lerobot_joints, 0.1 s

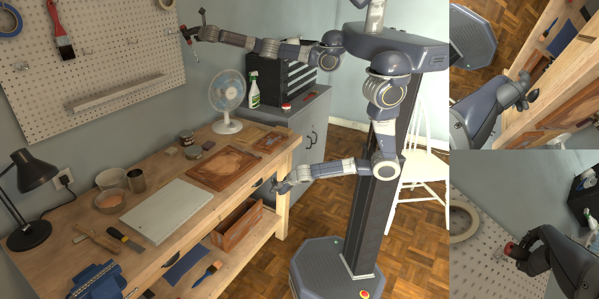R joints 35 96 -69 41 0 -78 152, 715 -556 801, 84 -51 -18, -52 -85 1, 27, tips 13 25 124, 24 66 125, 6 66 125, -10 43 56, -22 42 51. L joints -2 -8 -22 77 41 -41 113, 378 -64 174, 43 -89 -14, 6 -13 99, 0, tips 54 -89 73, 20 -35 108, 5 -38 105, -16 -134 108, -35 -118 92. Torso joints 798. Camera 663 1082 1057, -5 -86 -51, -99 10 -7
{"right_j1.pos": 34.9, "right_j2.pos": 96.3, "right_j3.pos": -68.8, "right_j4.pos": 41.2, "right_j5.pos": 0.3, "right_j6.pos": -77.8, "right_j7.pos": 152.3, "right_grip.pos": 28, "right_thumb_x.pos": 13.4, "right_thumb_y.pos": 24.5, "right_thumb_z.pos": 124.3, "right_index_x.pos": 24.0, "right_index_y.pos": 66.4, "right_index_z.pos": 125.1, "right_middle_x.pos": 6.2, "right_middle_y.pos": 66.2, "right_middle_z.pos": 125.3, "right_ring_x.pos": -9.9, "right_ring_y.pos": 43.0, "right_ring_z.pos": 55.8, "right_little_x.pos": -21.9, "right_little_y.pos": 41.5, "right_little_z.pos": 50.8, "left_j1.pos": -2.0, "left_j2.pos": -8.4, "left_j3.pos": -21.6, "left_j4.pos": 77.1, "left_j5.pos": 40.6, "left_j6.pos": -40.6, "left_j7.pos": 113.2, "left_grip.pos": 0, "left_thumb_x.pos": 53.6, "left_thumb_y.pos": -88.9, "left_thumb_z.pos": 72.7, "left_index_x.pos": 19.7, "left_index_y.pos": -35.1, "left_index_z.pos": 107.8, "left_middle_x.pos": 5.3, "left_middle_y.pos": -37.9, "left_middle_z.pos": 105.0, "left_ring_x.pos": -15.7, "left_ring_y.pos": -133.6, "left_ring_z.pos": 108.0, "left_little_x.pos": -34.9, "left_little_y.pos": -117.8, "left_little_z.pos": 91.6, "t1.pos": 798.4}

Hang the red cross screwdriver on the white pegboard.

{"right_j1.pos": 34.9, "right_j2.pos": 96.4, "right_j3.pos": -68.8, "right_j4.pos": 41.1, "right_j5.pos": 0.3, "right_j6.pos": -77.8, "right_j7.pos": 152.2, "right_grip.pos": 12, "right_thumb_x.pos": 15.4, "right_thumb_y.pos": 37.0, "right_thumb_z.pos": 121.3, "right_index_x.pos": 23.8, "right_index_y.pos": 61.8, "right_index_z.pos": 123.8, "right_middle_x.pos": 6.0, "right_middle_y.pos": 57.7, "right_middle_z.pos": 121.9, "right_ring_x.pos": -10.1, "right_ring_y.pos": 43.2, "right_ring_z.pos": 55.7, "right_little_x.pos": -21.5, "right_little_y.pos": 41.6, "right_little_z.pos": 50.7, "left_j1.pos": -2.0, "left_j2.pos": -8.4, "left_j3.pos": -21.6, "left_j4.pos": 77.1, "left_j5.pos": 40.6, "left_j6.pos": -40.6, "left_j7.pos": 113.2, "left_grip.pos": 0, "left_thumb_x.pos": 53.3, "left_thumb_y.pos": -88.1, "left_thumb_z.pos": 72.4, "left_index_x.pos": 19.1, "left_index_y.pos": -35.4, "left_index_z.pos": 107.6, "left_middle_x.pos": 5.3, "left_middle_y.pos": -36.9, "left_middle_z.pos": 105.6, "left_ring_x.pos": -15.9, "left_ring_y.pos": -132.9, "left_ring_z.pos": 107.9, "left_little_x.pos": -34.4, "left_little_y.pos": -117.5, "left_little_z.pos": 91.8, "t1.pos": 798.4}
